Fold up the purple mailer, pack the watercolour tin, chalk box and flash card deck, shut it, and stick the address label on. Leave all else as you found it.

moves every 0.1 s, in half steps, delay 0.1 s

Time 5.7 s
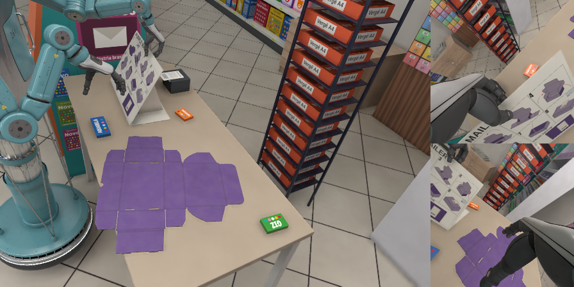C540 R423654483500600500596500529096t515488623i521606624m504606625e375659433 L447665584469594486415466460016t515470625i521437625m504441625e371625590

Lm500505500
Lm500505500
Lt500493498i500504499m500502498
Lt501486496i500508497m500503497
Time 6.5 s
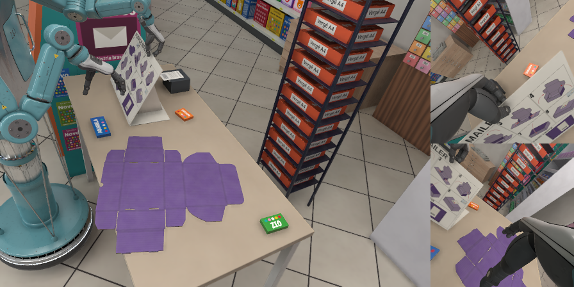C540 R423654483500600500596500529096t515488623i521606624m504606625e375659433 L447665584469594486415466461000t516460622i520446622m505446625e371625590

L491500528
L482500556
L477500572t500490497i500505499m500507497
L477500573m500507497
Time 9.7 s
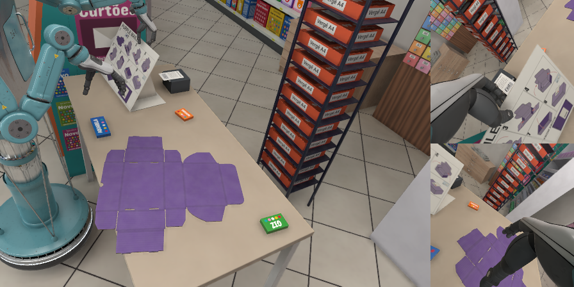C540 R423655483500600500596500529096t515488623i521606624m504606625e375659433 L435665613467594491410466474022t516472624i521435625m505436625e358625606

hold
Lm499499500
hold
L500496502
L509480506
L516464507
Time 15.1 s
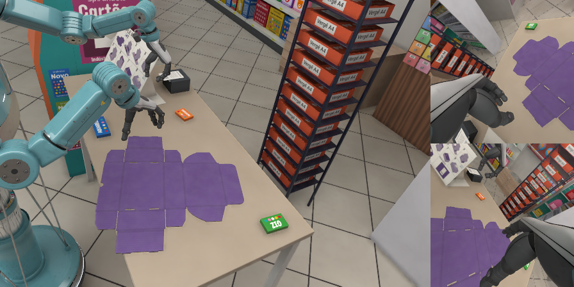C540 R465651434496600495564506576096t515488623i521606624m504606625e406637377 L461652513466594496407466490026t515474625i521433625m504433625e389622528

R533474545506478497500e529452525
R527476538506482497500e522458522
R522480528506486497500e515468515
R514486518504490497500e510478510
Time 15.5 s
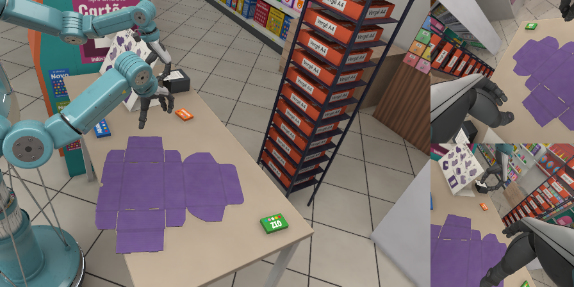C540 R472646444498600498550502587096t515488623i521606624m504606625e413627382 L461652513466594496407466490026t515474625i521433625m504433625e389622528

R508492509
hold
hold
hold
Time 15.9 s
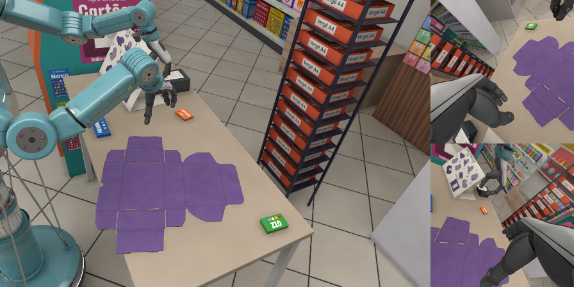C540 R474644447500600500546500589096t515488623i521606624m504606625e415623384 L461652513466594496407466490026t515474625i521433625m504433625e389622528

Lt500501500i501497501m500501499
Lt499510501i499487502m501511492
Lt499524501i497474501m501521475
Lt500531500i495469498m502521461
Lt501528497i496475496m501511465
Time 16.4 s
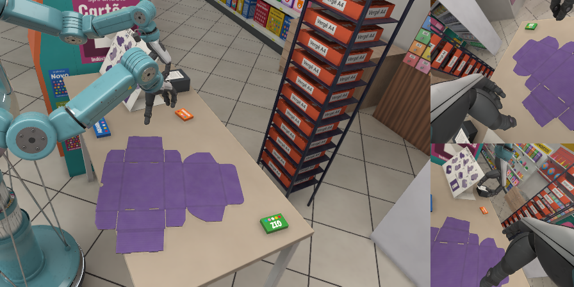C540 R474644447500600500546500589096t515488623i521606624m504606625e415623383 L461652513466594496407466490043t514489626i519414627m505450608e389622528

Lt501517497
Lm501500488
hold
hold
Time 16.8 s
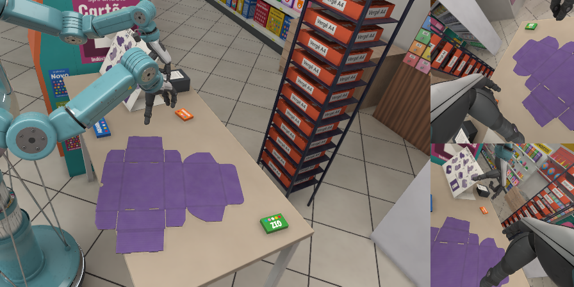C540 R474644447500600500546500589096t515488623i521606624m504606625e415624383 L461652513466594496407466490071t515512623i516395624m506456577e389622528

hold
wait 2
R500524500t500505501i500495501m500494500 Lt499495501i499512502
R500544500500500498500t500511501i500489501m500489500 Lt499489501i499517498
R500538500t500511501i500488501m500488500 Lt500487501i500516495
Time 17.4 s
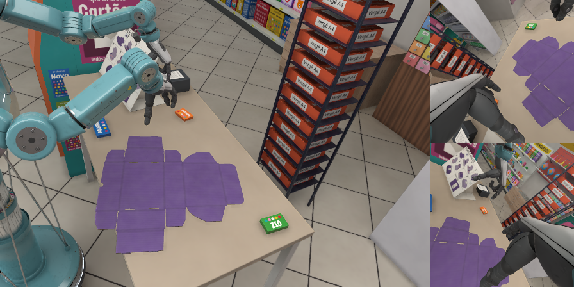C540 R474646447500600500546500589096t515489623i521604625m504605625e414624383 L461652513466594496407466490069t515511623i516398624m506456575e389622528

Rt500513500i500488500m500488500 Lt500489499i500512488
Rt500512500i500489500m500488500 Lt500490493i501511485
Rt500512500i500489500m500488500 Lt500488485i500504492
Rt500513500i500489500m500488500 Lt501489484i501503494
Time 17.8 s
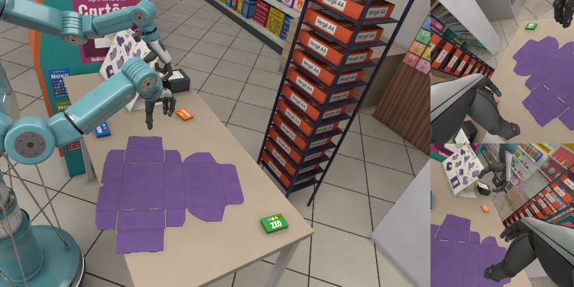C540 R474651447501600500546500589069t515505624i521588626m504589625e413626383 L461652513466594496407466490042t515495623i515420613m506456575e389622528

Rt500511500i500489500m500488500 Lt500493495i500502499
Rt500510500i500488500m500488500 Lt500491502i502511496m500500497
Rt500508500i500494500m500495500 Lt500499498i500499500m500500499
Rt500502500i500495500m500496500 Lt501494495i501505498m500500498
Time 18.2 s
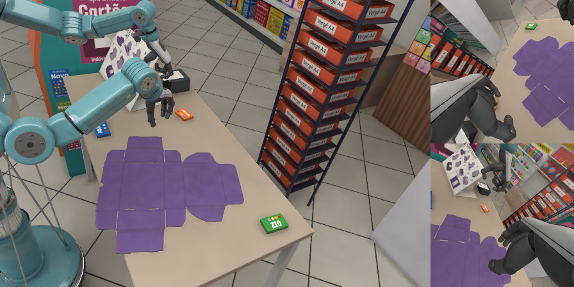C540 R474651447501600500546500589040t515519624i521574626m504574625e413626383 L461652513466594496407466490027t516483612i516425608m506456574e389622528

Rt500503500i500498500m500498500 L500500498500506498500t500503495i499495501m500500501
Rt500505499i500495499m500497499 L497498493499518496500
Rt500501500i500499500m500499500 L491496485497538493500e486494523
Rt500501500i500501500 L481494475496558491500m500500501e478488537
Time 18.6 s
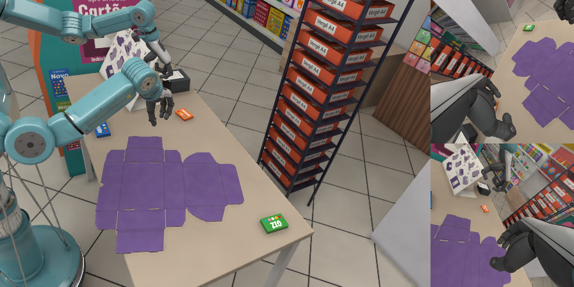C540 R474651447501600500546500589030t515524624i521569625m504570625e413626383 L461652512467594498406467495027t516482607i516424608m506456573e388622529

Rt500499500 L471496465495576487500e472486544
L459500455493588483500e464488547
R500500500 L443502448486594482500e457484553
L430504444483594483500e453482552
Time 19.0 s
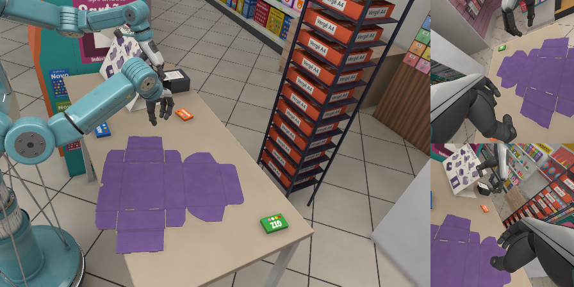C540 R474651447501600500546500589030t515524624i521569625m504569625e413627383 L455651506478597509413476544029t516484607i516423608m506456574e382620537

L420506442478588482500e452482548
L416506445477576484500e451480544
L422502452475562486500e456480539
L436500461478546490500e465482529
